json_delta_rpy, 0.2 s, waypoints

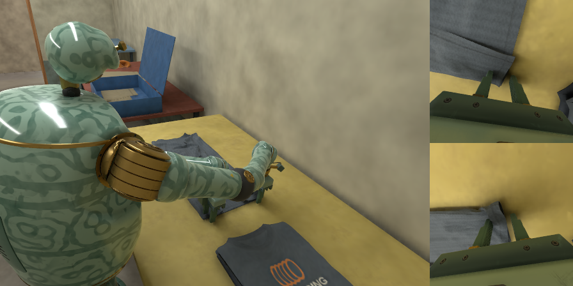R 619 -197 15, 4 10 -99, -31 -94 -11, 39. L 414 -133 15, 3 11 -99, -31 -94 -11, 37. Base. Camera -226 -658 726, 70 56 -45, 64 -77 4

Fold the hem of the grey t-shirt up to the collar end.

{"right": {"position": {"x": -0.2, "y": 0.5, "z": -2.3}, "rotation": {"roll": 0.0, "pitch": 0.0, "yaw": -0.5}, "grip": 0.32}, "left": {"position": {"x": -0.1, "y": 0.5, "z": -2.4}, "rotation": {"roll": 0.4, "pitch": 0.4, "yaw": 0.0}, "grip": 0.30}, "base": {"forward": 0.0, "left": -0.1, "turn_left": 0.0}}
